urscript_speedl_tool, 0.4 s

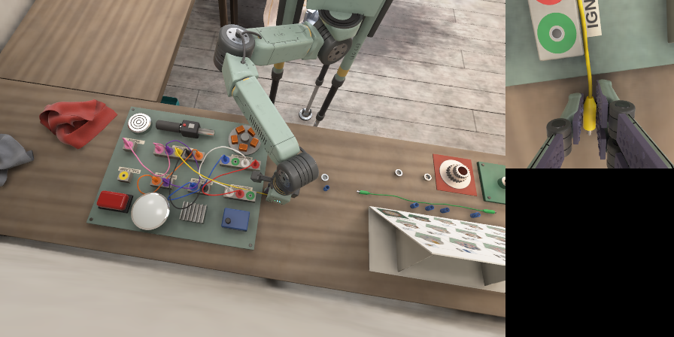R 86 750 193, -13 99 4, 29 0 96, 11. Base. Camera 772, 4 94 35, 100 -4 0

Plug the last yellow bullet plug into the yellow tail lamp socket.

speedl(in_tool([0.003, 0.000, -0.045, 0.01, 0.00, -0.01]), a=5)
rq_move(237)
set_base([0.000, 0.000, 0.000])
